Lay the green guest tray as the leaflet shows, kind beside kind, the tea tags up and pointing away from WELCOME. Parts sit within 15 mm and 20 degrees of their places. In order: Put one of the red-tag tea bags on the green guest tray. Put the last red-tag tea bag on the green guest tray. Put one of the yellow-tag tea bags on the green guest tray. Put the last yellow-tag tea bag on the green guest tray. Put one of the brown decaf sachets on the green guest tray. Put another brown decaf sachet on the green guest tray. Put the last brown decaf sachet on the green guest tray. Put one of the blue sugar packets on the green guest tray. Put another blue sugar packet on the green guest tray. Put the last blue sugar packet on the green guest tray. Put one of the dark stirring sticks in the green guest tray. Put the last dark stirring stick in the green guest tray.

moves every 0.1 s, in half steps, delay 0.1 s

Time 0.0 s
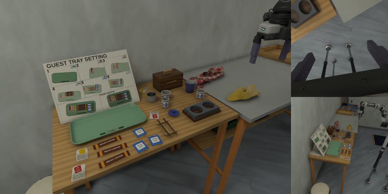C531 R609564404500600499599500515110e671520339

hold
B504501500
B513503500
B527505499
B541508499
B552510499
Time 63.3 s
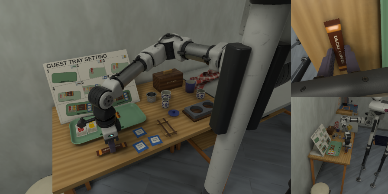C531 R461632367500600500461500592022e523553430

R499476502
hold
hold
hold
hold
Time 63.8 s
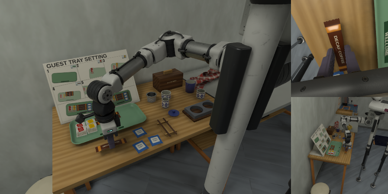C531 R461627367500600500461500592022e523550430

hold
R497490515
R491482535502498501500e517482511
R482484572503498502500e528480516
R477494601503498502500e537488523
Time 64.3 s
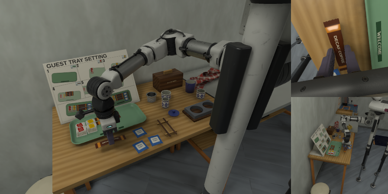C531 R459625372500600501460499592022e525549431

R473500622504496501500e540498523
R469500627506496502500e532496520
R475508611506496502500e523506513
R478508589e518504510
R489530551502498501500e505516506
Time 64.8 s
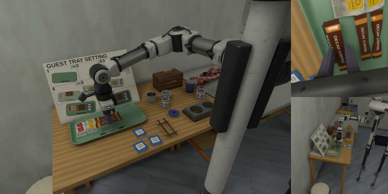C531 R452625401498600504458496590022e533547436

R495542525e499520502
R497536508
R499524502
R499510497
R501504498
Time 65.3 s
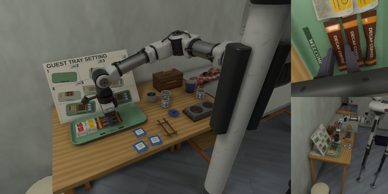C531 R451633406498600504457495590022e534551436

hold
hold
hold
R500500500500500500510
hold
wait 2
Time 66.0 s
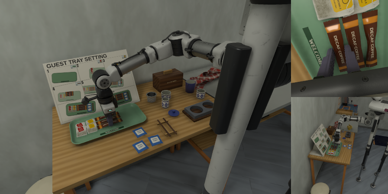C531 R451633406498600505457495590022e534552436

hold
hold
R504494498500504500500
R516478484500518500500
R534462465498540499500
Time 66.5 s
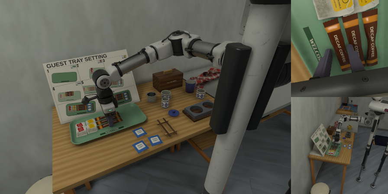C531 R452632405498600505459495591032e534552436

R562460438497570501500e522476510
R582470418496592499524e528474512
R592484408494602501500e528484512
R596500406494604501500e522506507
R593508406494604501500e517514507
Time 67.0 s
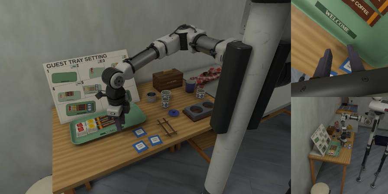C531 R470625387500600503528497596032e540546439

R590518411494600501500e511524505
R569526431494580501500e503526502
R547536452496554499500
R524530475498528499500
R508512491
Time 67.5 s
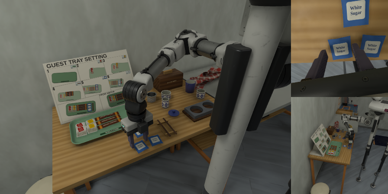C531 R488631370500600500583500556056e542552440

R501502498500502500500
hold
hold
hold
R500508500
R499516502
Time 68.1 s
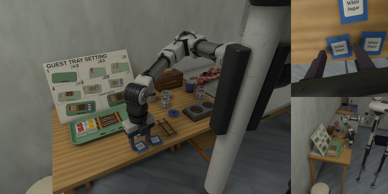C531 R488632369500600500584500554056e542553440

R499520502
R499516502
R502510501
hold
hold
R501504498500500500485
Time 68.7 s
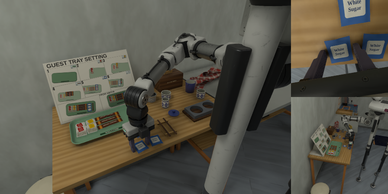C531 R488635370500600501584500554056e542555440

hold
hold
R500504500
hold
hold
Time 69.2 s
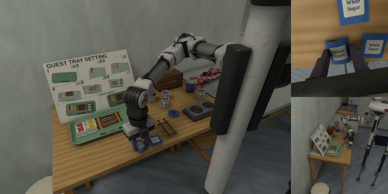C531 R489635370501600501584499555040e541555440

hold
R499502502
R499488502
R499472502
R500462500e505476503
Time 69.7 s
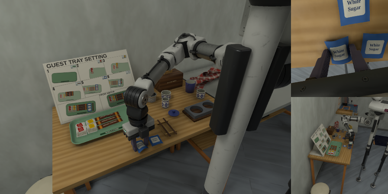C531 R488634370501600500584499554041e542555440

R500464500e503476502
R500478500e502486501
R500492500e501492503
hold
hold
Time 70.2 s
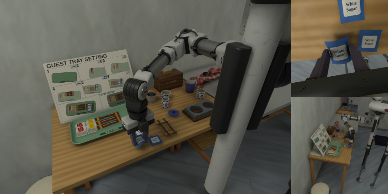C531 R488628370500600501584500554041e542551440

R494500515499502502500
R485500536
R473500568499504502500
R463500596499506502500e546496514
R456500618499508502500e550494515
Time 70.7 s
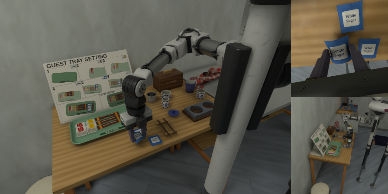C531 R485628377499600500585501553041e547551442

R451500624498508503500e541498511
R450502626498510503500e533504508
R452500627499510504500e521502505
R453500623501508503500e511502502
R456500610501506503500e500504500
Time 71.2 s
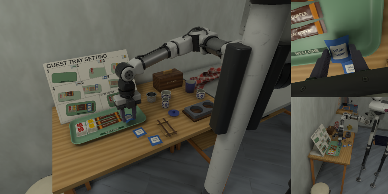C531 R473628408497600498589504546041e557551444

R468500582501504503500
R479502551501504503500
R491514523
R495528507
R500530500
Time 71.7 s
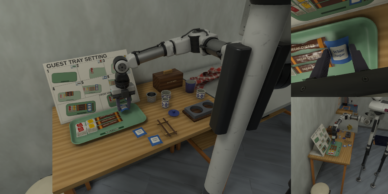C531 R466629427495600497590506543041e556553444

R500522500
R500510500
hold
hold
R500500500500500500513
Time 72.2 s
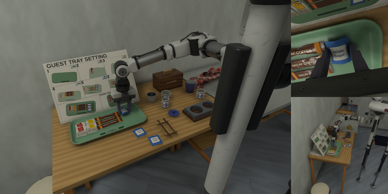C531 R465633427495600498590506543041e556555444

hold
hold
hold
R501498498
R502484497
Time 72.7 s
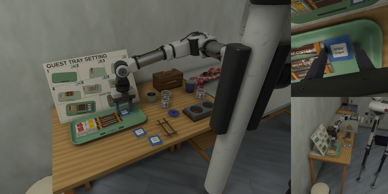C531 R465633427495600498590506543054e556555444

R506470492e504478505
R521470473e512472503
R539480449501502498509
R560492420499504497500
R573496400501506496500e528490505
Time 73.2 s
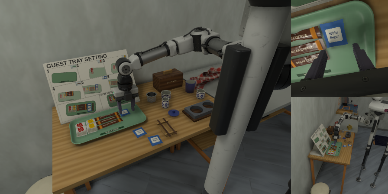C531 R471628419495600498591505542054e559551445

R583500389501506496500e522486503
R584500388501508496500e515492503
R585502386501508496500e504496501
R583502389499506497500e496504499
R573504404499504497500e489510498
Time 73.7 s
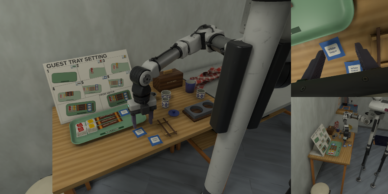C531 R493628391498600500593501536063e564549445

R556510425499504497500e481512499
R534528453
R516538477
R506536492
R501524498
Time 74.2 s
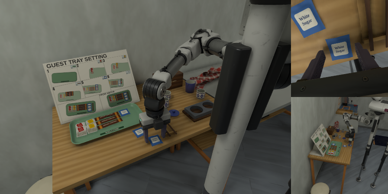C531 R503634377500600500594500534063e561553445

R499512502
hold
hold
R500504500500500500478
hold
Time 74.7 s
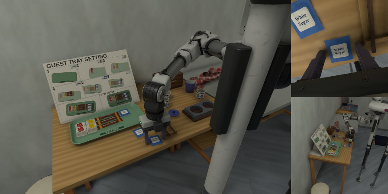C531 R503635377500600500594500534062e560555445

hold
hold
hold
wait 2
R499500502
R499488502
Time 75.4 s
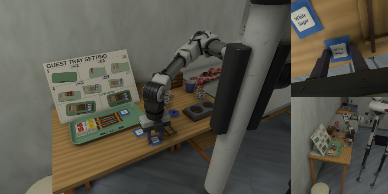C531 R503635377501600500594499534041e560555445

R497472501e503478502
R498462499
R500462500
R500476500
hold
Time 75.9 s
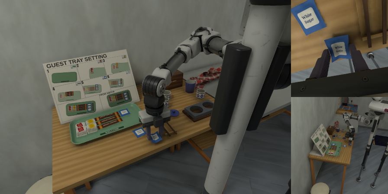C531 R503629377500600500594500534041e561550445

hold
hold
R491490513
R477482530500498500500
R454486556502496501500
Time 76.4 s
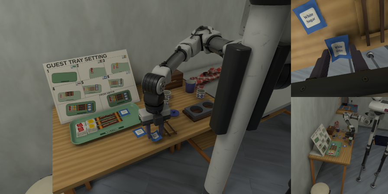C531 R503627378500600500594500534041e561550445

R437494578503496502500e501484498
R423500595503494502500
R417500603504492501500
R414502604504492501500e476500496
R416500602505492503500e476500496
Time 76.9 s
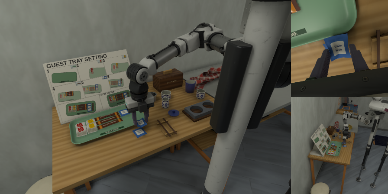C531 R486625398499600502592500538041e561547445

R429502587505494503500e476504496
R444508568503496502500e476510496
R465524541e481512496
R482540519
R495536507
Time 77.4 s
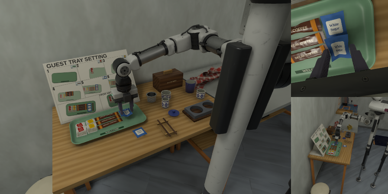C531 R470627417498600504591500543041e555549444

R500524500
hold
R500504500
hold
R500500500
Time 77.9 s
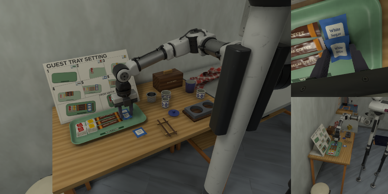C531 R469633418498600504591500543041e554552444

R500500500500500500513
hold
R500500500
hold
R500498500
R501484498
